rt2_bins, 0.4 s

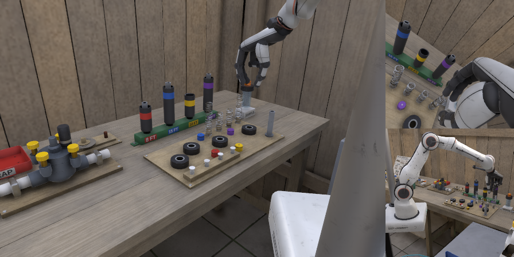R 707 203 974, 2 2 -100, 68 74 3, 32, tips 21 40 176, 33 93 178, 9 93 178, -14 57 94, -30 56 84. Base. Camera -270 280 1218, 90 12 -41, 13 -99 1

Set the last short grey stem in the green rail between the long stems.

0 98 78 100 125 130 158 194 128 128 128 128 128 128 128 128 128 128 128 128 128 128 128 128 128 128
